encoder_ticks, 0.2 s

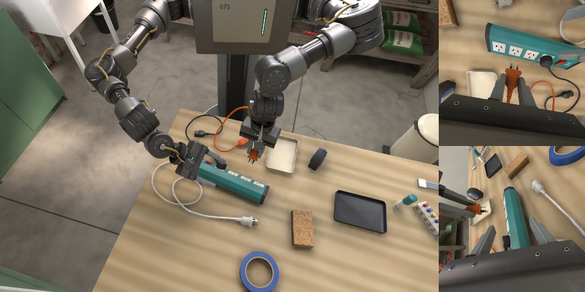R joints 80 30 -78 77 -54 21 -97, 640 -76 907, 8 77 -63, 86 -37 -35, 72. L joints 114 5 -116 89 -62 18 -29, 572 47 925, 13 -6 -99, -40 -92 0, 26. Torso joints 646. Base. Camera 1014 -47 1667, -53 -3 -85, -4 100 -1
2964,2391,1159,2922,1439,2290,949,72,3346,2103,725,3058,1341,2247,1722,26,646,0,0,2048

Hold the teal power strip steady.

2964,2391,1159,2922,1439,2290,949,72,3346,2103,725,3057,1340,2248,1722,0,646,0,0,2048
